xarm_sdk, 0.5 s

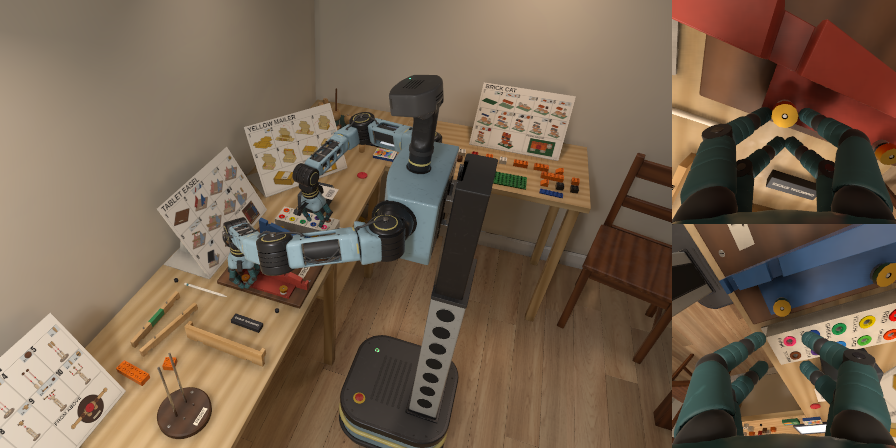R 407 -120 122, -8 -24 -97, 95 -30 0, 36, tips 19 -26 131, 19 26 131, -19 26 131, -19 -26 131. L 542 192 46, 0 0 -100, -92 -39 0, 27, tips 19 23 131, 19 -20 132, -19 -6 131, -19 8 131. Base. Camera -121 1133 1212, 27 -73 -64, -94 -35 1
right.set_servo_cartesian([407.1, -119.5, 121.9, -179.8, 14.9, 72.4])
right.set_gripper_position(275)
right.move_thumb(18.6, -26.2, 131.1)
right.move_index(18.6, 26.2, 130.9)
right.move_middle(-18.6, 25.9, 130.9)
right.move_ring(-18.6, -26.2, 131.4)
left.set_servo_cartesian([542.5, 191.7, 46.0, 179.9, 0.3, -67.3])
left.set_gripper_position(205)
left.move_thumb(18.6, 23.2, 130.7)
left.move_index(18.6, -20.0, 131.7)
left.move_middle(-18.6, -5.7, 131.4)
left.move_ring(-18.6, 8.5, 131.1)
base.move(0.0, 0.0, 0.0)

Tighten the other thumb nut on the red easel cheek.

right.set_servo_cartesian([407.2, -119.7, 121.9, -179.9, 14.9, 72.4])
right.set_gripper_position(276)
right.move_thumb(18.6, -26.7, 131.1)
right.move_index(18.6, 26.4, 131.6)
right.move_middle(-18.6, 25.7, 130.9)
right.move_ring(-18.6, -25.9, 131.3)
left.set_servo_cartesian([550.6, 193.5, 45.7, 179.8, 0.3, -89.4])
left.set_gripper_position(37)
left.move_thumb(18.6, -7.5, 115.1)
left.move_index(18.6, 25.3, 100.9)
left.move_middle(-18.6, 34.7, 95.8)
left.move_ring(-18.6, -32.4, 97.8)
base.move(-0.1, 0.0, 0.0)
